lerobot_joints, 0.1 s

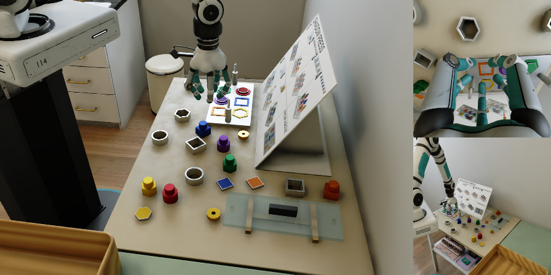R joints -42 37 119 1 24 -11, 388 302 864, 0 0 -100, 60 80 0, 48, tips 0 -32 147, 30 -10 147, 19 26 147, -19 26 146, -30 -10 146. Torso joints 745. Base. Camera 834 -488 1418, -39 68 -62, 87 49 -1
{"j1.pos": -42.4, "j2.pos": 37.0, "j3.pos": 119.0, "j4.pos": 0.5, "j5.pos": 23.9, "j6.pos": -11.5, "grip.pos": 30, "thumb_x.pos": 0.0, "thumb_y.pos": -31.8, "thumb_z.pos": 146.7, "index_x.pos": 30.2, "index_y.pos": -9.6, "index_z.pos": 146.6, "middle_x.pos": 18.5, "middle_y.pos": 25.9, "middle_z.pos": 146.7, "ring_x.pos": -18.6, "ring_y.pos": 25.6, "ring_z.pos": 146.3, "little_x.pos": -29.8, "little_y.pos": -9.7, "little_z.pos": 146.3, "t1.pos": 744.6, "forward.pos": 0.0, "left.pos": 0.0, "turn_left.pos": 0.0}

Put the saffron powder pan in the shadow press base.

{"j1.pos": -38.0, "j2.pos": 34.9, "j3.pos": 123.1, "j4.pos": -0.1, "j5.pos": 21.8, "j6.pos": -6.2, "grip.pos": 30, "thumb_x.pos": 0.0, "thumb_y.pos": -31.8, "thumb_z.pos": 146.5, "index_x.pos": 30.1, "index_y.pos": -9.5, "index_z.pos": 146.6, "middle_x.pos": 18.9, "middle_y.pos": 26.6, "middle_z.pos": 146.6, "ring_x.pos": -18.5, "ring_y.pos": 25.8, "ring_z.pos": 146.5, "little_x.pos": -30.1, "little_y.pos": -9.6, "little_z.pos": 146.2, "t1.pos": 744.6, "forward.pos": -0.2, "left.pos": 0.2, "turn_left.pos": 0.0}
